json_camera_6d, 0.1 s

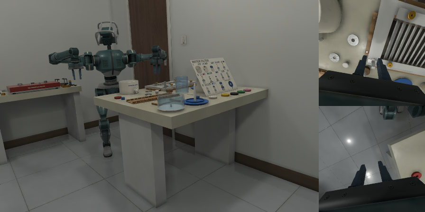R -661 -225 1802, 6 97 22, 88 -15 45, 36. L -21 -299 2013, 6 97 22, 77 -18 61, 30. Base. Camera 1055, -6 -97 -22
{"right": {"position": [-0.661, -0.225, 1.802], "rotation": [-0.471, -0.171, 0.865, 0.880, -0.155, 0.449], "gripper": 0.036}, "left": {"position": [-0.021, -0.299, 2.013], "rotation": [-0.635, -0.132, 0.761, 0.770, -0.184, 0.611], "gripper": 0.030}, "base": [0.000, 0.000, 0.000]}

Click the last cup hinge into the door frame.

{"right": {"position": [-0.661, -0.226, 1.802], "rotation": [-0.472, -0.171, 0.865, 0.880, -0.155, 0.449], "gripper": 0.036}, "left": {"position": [-0.043, -0.317, 2.023], "rotation": [-0.636, -0.138, 0.759, 0.769, -0.184, 0.612], "gripper": 0.030}, "base": [0.000, 0.000, 0.000]}
